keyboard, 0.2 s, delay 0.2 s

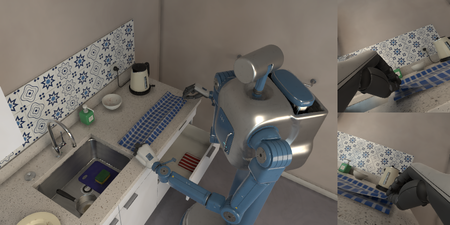R 193 1451 1745, -82 56 6, -52 -80 30, 0, tips 22 60 176, 34 70 177, 8 68 177, -15 61 80, -31 59 72. L -124 1453 1205, -47 55 69, 51 81 -30, 0, tips 20 -59 176, 34 -68 177, 9 -69 178, -14 -61 79, -31 -59 72. Camera 2432, 3 68 73, 100 -5 0

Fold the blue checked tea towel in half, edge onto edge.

R> d1 f1 L> d1 f1 s1
